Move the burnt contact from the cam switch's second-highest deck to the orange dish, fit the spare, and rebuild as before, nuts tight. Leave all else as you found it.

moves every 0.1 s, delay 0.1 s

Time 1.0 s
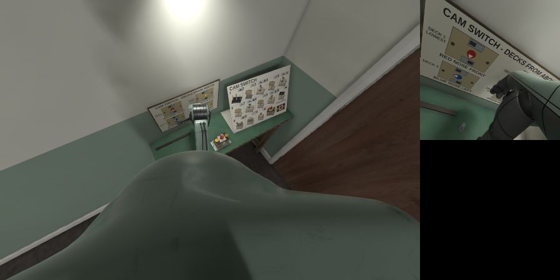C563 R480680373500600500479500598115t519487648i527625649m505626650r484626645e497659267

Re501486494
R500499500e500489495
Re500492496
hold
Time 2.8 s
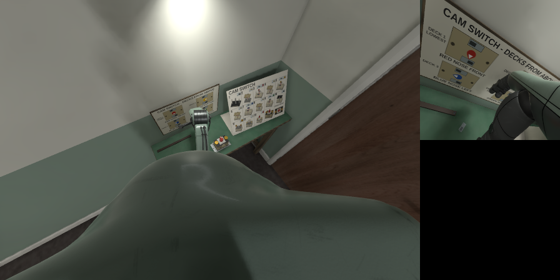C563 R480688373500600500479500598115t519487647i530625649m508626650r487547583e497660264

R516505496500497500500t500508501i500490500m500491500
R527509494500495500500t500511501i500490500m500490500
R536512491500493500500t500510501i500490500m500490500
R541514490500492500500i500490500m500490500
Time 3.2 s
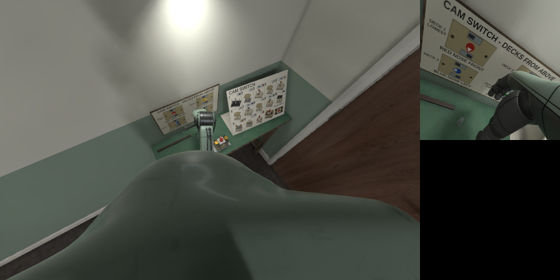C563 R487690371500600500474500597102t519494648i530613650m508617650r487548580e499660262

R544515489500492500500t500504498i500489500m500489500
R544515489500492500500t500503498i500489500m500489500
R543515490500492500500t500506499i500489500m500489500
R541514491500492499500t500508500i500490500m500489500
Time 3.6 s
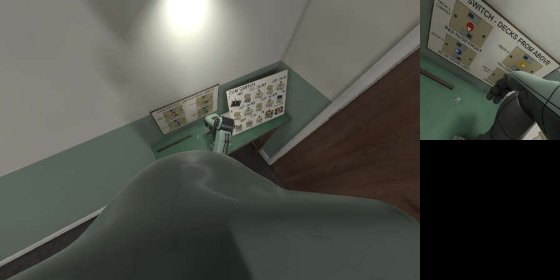C563 R506697366499600500462499592079t520503649i530599650m508603650r487548580e502660259

R537512491499493499500t500510500i500490500m500489500
R527509493499495499500t500511500i500495500m500489500
R517506496t500511500i500495500m500495500
R508502498500499499500t500511500m500496500
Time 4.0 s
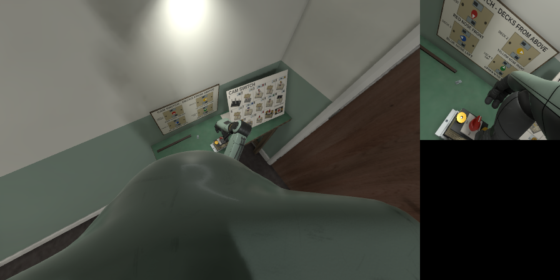C563 R521702362499600500452500588054t520515649i530587650m508589650r487548580e505660261

Rt500499500i500499500m500499500
Rt501513498i500492498m500491498r500500498
Rt500501500i501500500m500499500r500500499
Rt500504500r500500501
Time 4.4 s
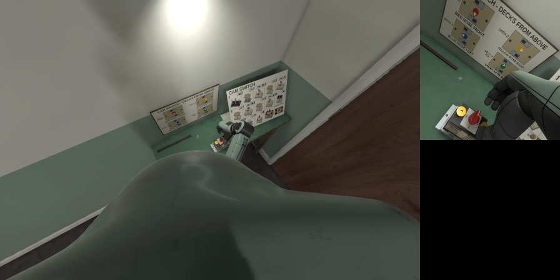C563 R524703362500600500451500587042t520523649i530583650m508583649r487548580e506660261

R499503500t499500501i500504501m500504501r500500501
R497510499
R496517498
R496521498
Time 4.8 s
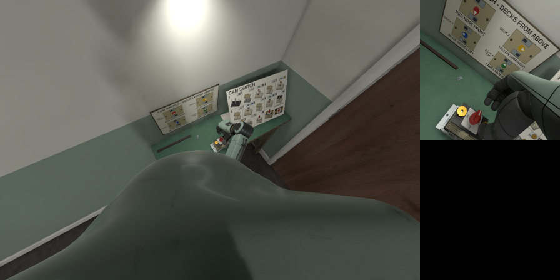C563 R523705362500600500451500587038t519527649i531585650m508584650r487548580e506660261

R497522498
R498518499
R499513500
R500506500
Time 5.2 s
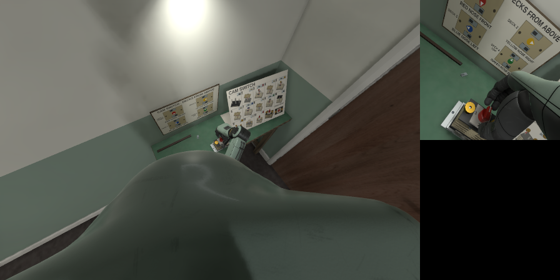C563 R522714361500600500451500587038t519528649i531585650m508585650r487548580e505660259

hold
hold
Rt500502500i500499500m500499500
R500500500t500506500i500495500m500496500
Rt500506500m500495500
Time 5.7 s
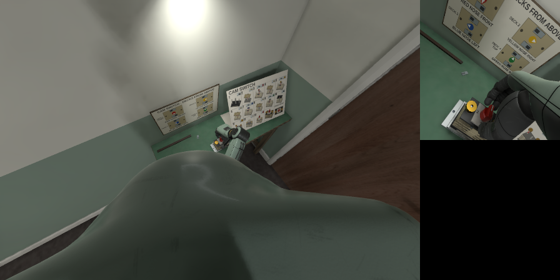C563 R522715361500600500451500587037t519528649i531585650m508584650r487548580e505660259

Rt500506500i500494500m500495500
Rt500505500i500494500m500495500
Rt500505500i500499500m500495500
Rt500500499m500495500
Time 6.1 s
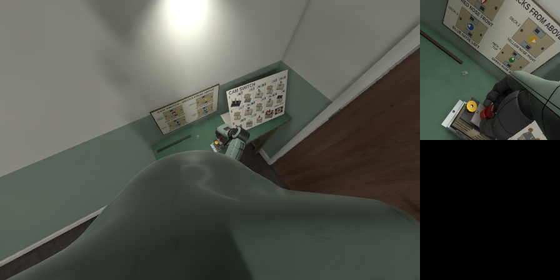C563 R522715361500600500451500587024t520535649i531579650m508578650r487548580e505660259

Rm500495500
Rm500494500
Rt501509498i499494498m500496498r500500499
Rt502523494i499488497m499490495r500500497
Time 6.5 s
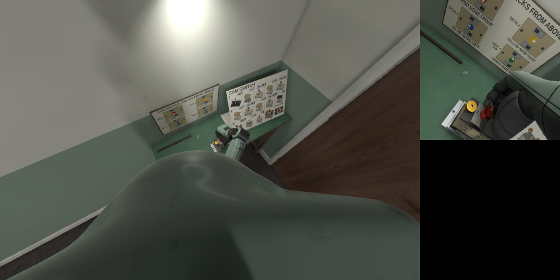C563 R522715361500600500451500587022t519535648i531579650m508573651r487548580e505660259

Rt503527491i498486496m499489494r500500496
Rt503526491m499488494
R500499500500504500500t504528489i498487496m500486493r500500497
R500500501500510501500t502528489r500500497
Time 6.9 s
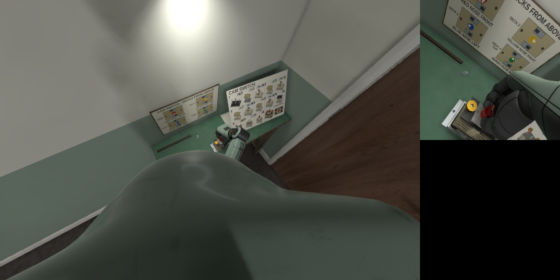C563 R522715361500600500452500588016t520539648i531575649m507572649r487548576e504660259

R500499501500513500500r500500497
R499499500500513500500t503531488i497486495m499485493r500501497
R499499500500514500500t504533486i497485494m499483491r500501497
R500499501500514500500r500501497
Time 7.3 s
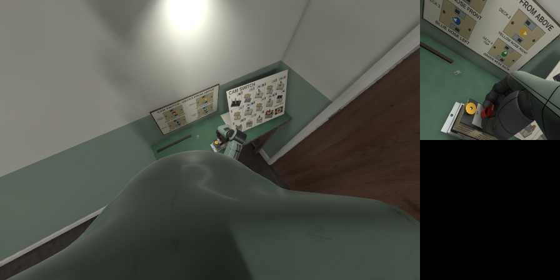C563 R522715361500600500470500595016t518539648i531574649m508574650r487549572e503661255

R501499501501510500500t507533486i497486495m499482491r500501497
hold
hold
R500499501500491500500t510533486m498481491r500502499
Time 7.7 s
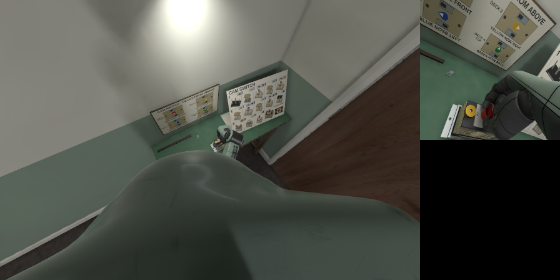C563 R522715361500600500480500598015t515540647i532573649m509575649r487550568e501661252

R500499501500481500500t510528490i497490497m498485494
R500499501500478500500t509523492i497491497m499488495
R500499500500479501500t506520493i497492497
R500498500500487501500t504518494m500490496
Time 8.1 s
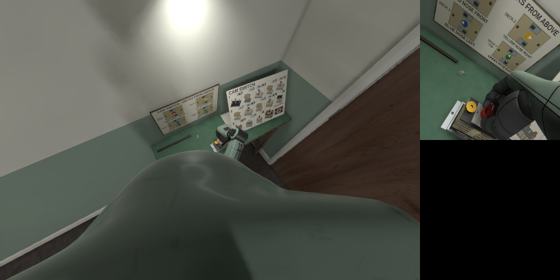C563 R522715361501600500455500589016t521539648i531576650m507573649r487552568e503661257

R500497500t502516495i498492498m500492497
R499497500t500515495m500493497
R499497500500500500500t500514496i499492498
R500498500
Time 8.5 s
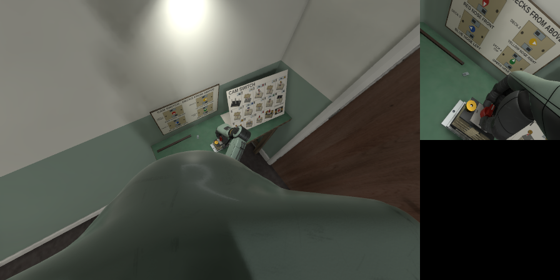C563 R522714361500600500449500586016t522539648i530576650m507573649r487552568e505660260

Rt500513496i499493498m500494498
hold
Rt499513496
R500499500
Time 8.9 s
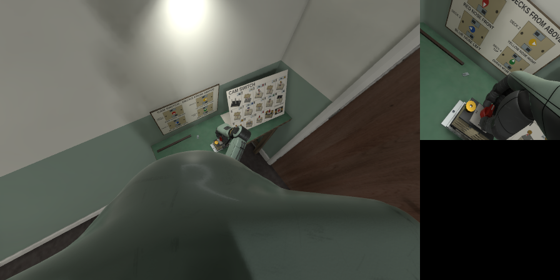C563 R522714361500600500449500586017t521539648i531576650m507573650r487552568e505660260

R500496500
R500492500
R499489500
R499489500
